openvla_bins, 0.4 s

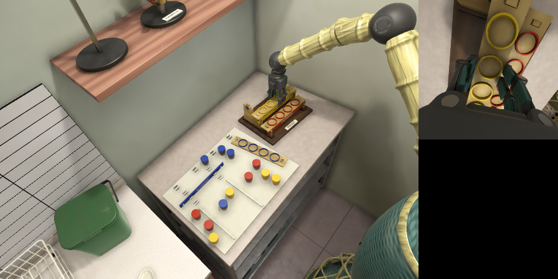R 358 -221 1392, 17 62 77, 64 53 -56, 53. Base. Camera 1123, -16 -61 -77

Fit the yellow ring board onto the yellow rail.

129 134 134 128 128 128 100 128 128 128
